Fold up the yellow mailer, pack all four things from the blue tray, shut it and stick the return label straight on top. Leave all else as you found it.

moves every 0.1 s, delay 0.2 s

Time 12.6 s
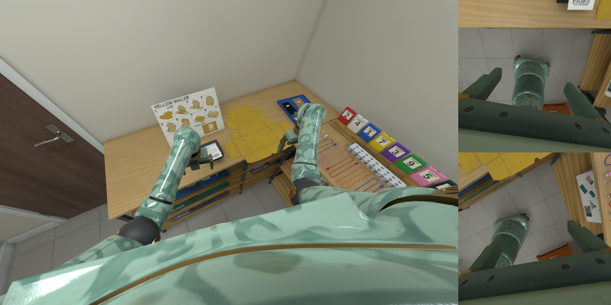C557 R572648355500600499597500524110e553604286 L464651330499600500597501523110e445603261 E486557

hold
L499498501
L497494506502500500500
L494486515505501501500e489496508
R500499499 L490476525509502501500e479492515
L487465533512503502500e472487520
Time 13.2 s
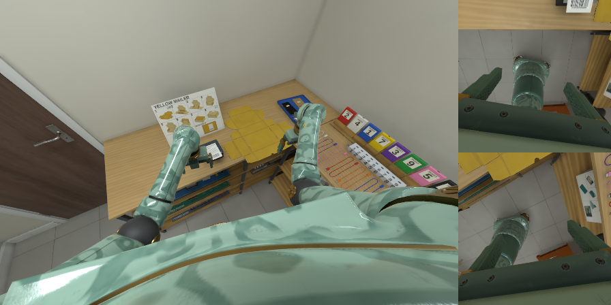C557 R572649355500600499597500524110e553604286 L464649332499600502597500523110e444602262 E486557

L484456538514505502500e467482524
L482448540515506503500e461476527
L480441539516506503500e456469528
L478436534515506503500e451461527
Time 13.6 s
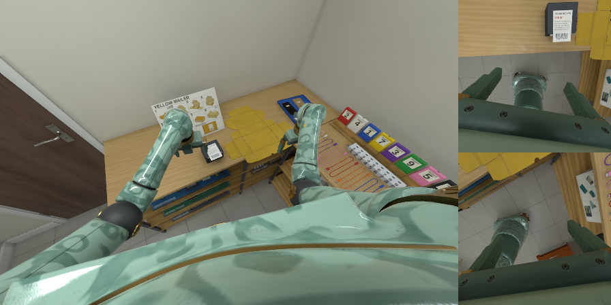C557 R572648355500600499597500524110e553604286 L458634346497598520599500517110e434597270 E486557

L476434527514507504500e448453524
L473435519512506504500e448446519
L469438511509505504500e448441512
L466442502507503504500e450437505
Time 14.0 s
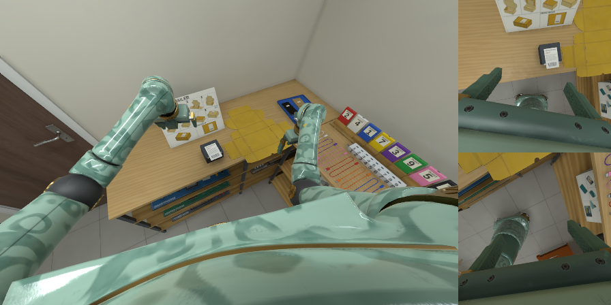C557 R572648355500600499597500524110e553604286 L449607360494591541600503508110e414581281 E486557

L463447494504500504500e453437496
L461452488502498502500e457438488
L460458482500496500500e462443481
L462464477499494499500e467448476
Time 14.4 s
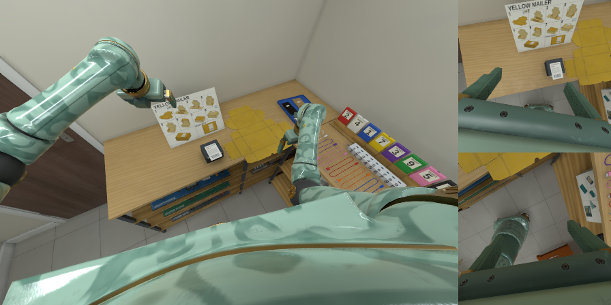C557 R572648355500600499597500524110e553604286 L434584360490587549600508506110e393556283 E486557

Re499500500 L465469475498493498500e472454473
L470475475498493497500e478463473
L475480477498494496500e481471472
L480485480498494496500e485478475
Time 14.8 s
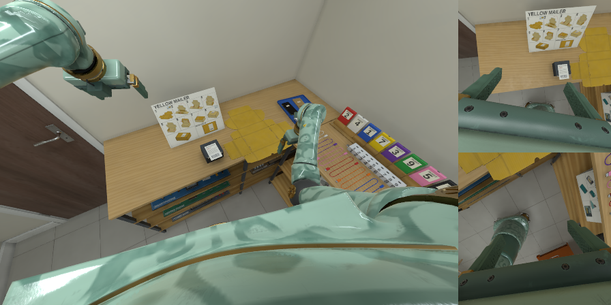C557 R572648355500600499597500524110e553604286 L419570351488587547599506514110e379534274 E486557

L486489484498495496500e490484481
L491492489499496497500e493489486
L496496494
hold
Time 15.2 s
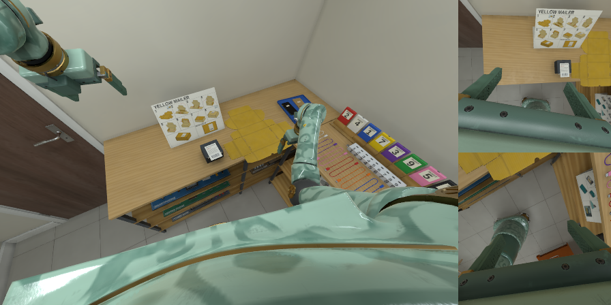C557 R572648355500600499597500524110e553604286 L411564343489589545598501522110e372524264 E486557

hold
L500500500
R501500500500500499500
R504500499501499497500
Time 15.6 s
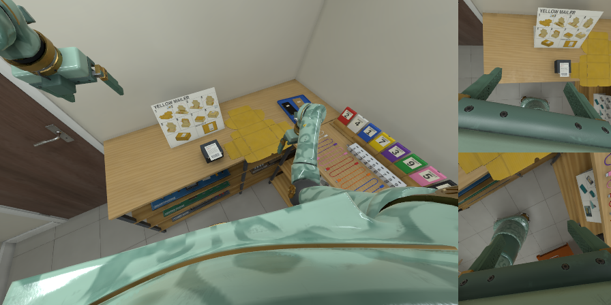C557 R572648355500600499597500524110e553604286 L411563342489589544597500523110e372523262 E486557

R508500499501497494500
R513501499502496491500e505503493
R518500500503495487500e507504491
R522499500504493484500e507505488
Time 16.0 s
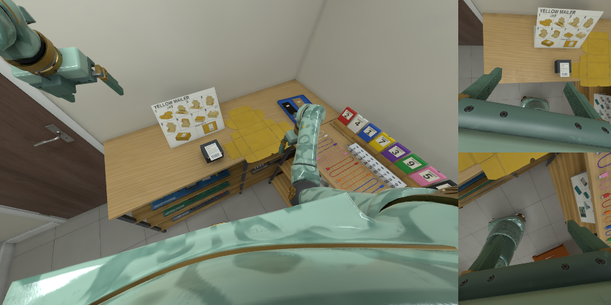C557 R575649355508600501596492527110e554605285 L411563342489589544597500523110e372523262 E486557

R523497502505490481500e507506486
R523493504506488479500e508507484
R522489507507486476500e509507482
R519484511509483475500e510506480
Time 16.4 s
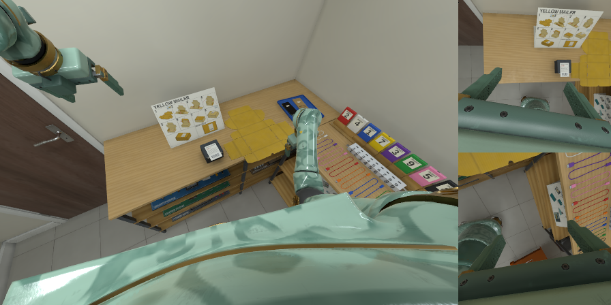C557 R584648355533594510586466538110e557607279 L411563342489589544597500523110e372523262 E486557

R513480515510480474500e510506479
R504476519512477473500e511506478
R492472523513473474500
R478468526513469474500
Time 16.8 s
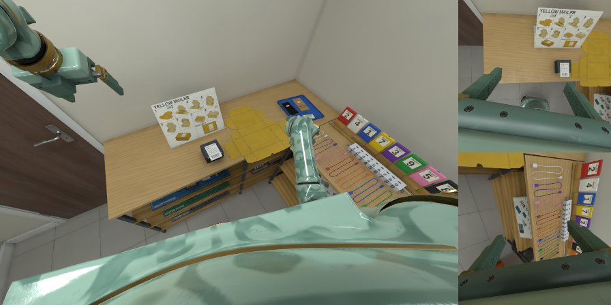C557 R590640362558573536553432551110e561610271 L411563342489589544597500523110e372523262 E486557

R465465527514467475500
R450463527515464476500e513501483
R434459526517461477500e512500487
R419452523519459477500e513498494
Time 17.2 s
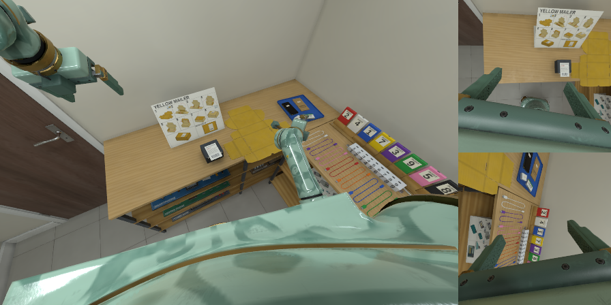C557 R576625373553541575500412548110e567611263 L411563342489589544597500523110e372523262 E486557

R407442519522457477500e516497505
R398430515525456477500e516494519
R393416509530455475500e516490535
R393404501535456473500e517483551
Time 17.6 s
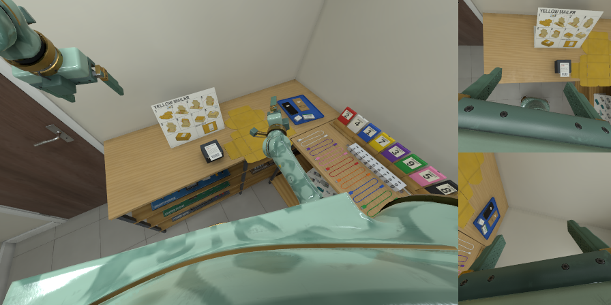C557 R544606381513508599456411513110e570610262 L411563342489589544597500523110e372523263 E486557

R401400490539458470500e517475562
R414407478540462469500e516466564
R428422468540466468500
R442441461539470466500
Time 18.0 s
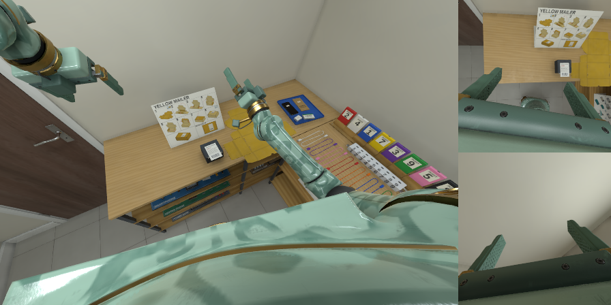C557 R501567380450468580439447441110e577604281 L411563342489589544597500523110e372523262 E486557

R456459459538474465500
R472476463536477464500e517448541
R486489470535480464500e518446535
R499498478533483464500e518444528
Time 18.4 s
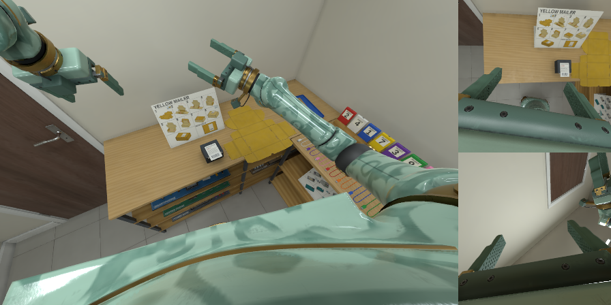C557 R478547364409473533462515409110e583586304 L411563342489589544597500523110e372523262 E486557

R511506486532486464500e518445521
R521511493532488464500e517447515
R528516498531489463500e515451510
R533520502531489463500e513454506
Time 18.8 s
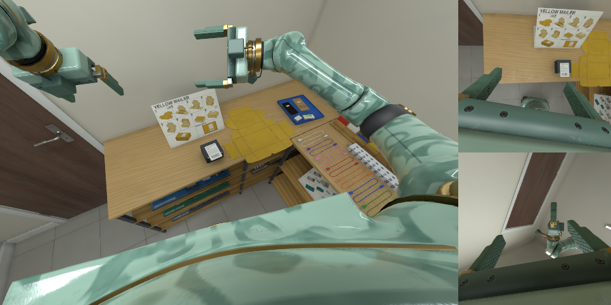C557 R479548356402516507505565424110e591564315 L411563342489589544597500523110e372523262 E486557

R537523506532488463500e511458503
R540524509531487463500e508464501
R542521512529487464500e506467500
R544518514527487465500e505470499
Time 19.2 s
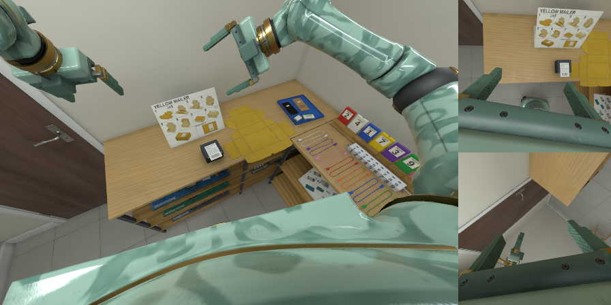C557 R495558358425565512560574469110e598542318 L411563342489589544597500523110e372523262 E486557

R544514515524487466500e504474498 Le500501500
R542507515521488469500e502476498
R539503514518489472500e503480497
R535500513515491475500e502482497
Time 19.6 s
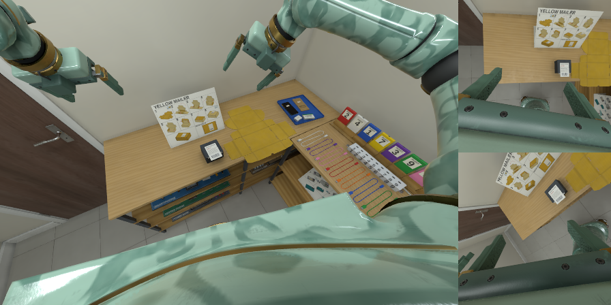C557 R511564363456586527589546501110e600533317 L411563342489589544597500523110e372523262 E486557

R530498511511493479500
R525496509508494483500
R519496507506496487500
R512497504504498492500
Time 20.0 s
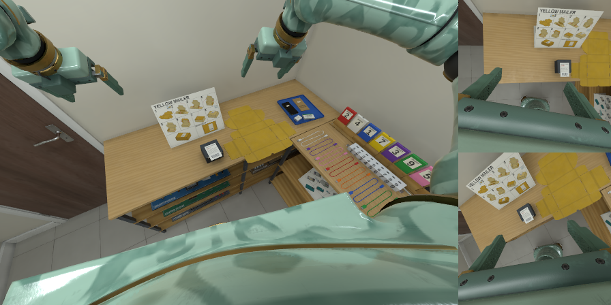C557 R525564369481590540597512519110e601526316 L411563342489589544597500523110e372523262 E486557

R506498501502499496500e500494499
R502499500
hold
hold
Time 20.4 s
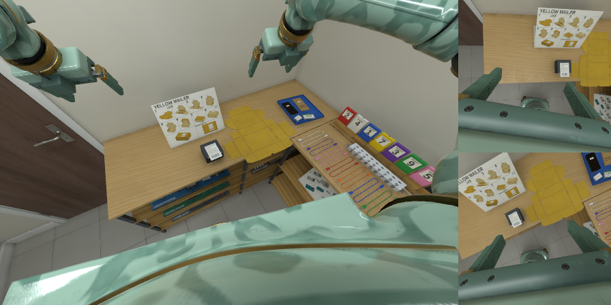C557 R530563370490589544597500523110e601523315 L411563342489589544597500523110e372523262 E486557

B500499500
B501494500
B503487499
B504479498
B505472497
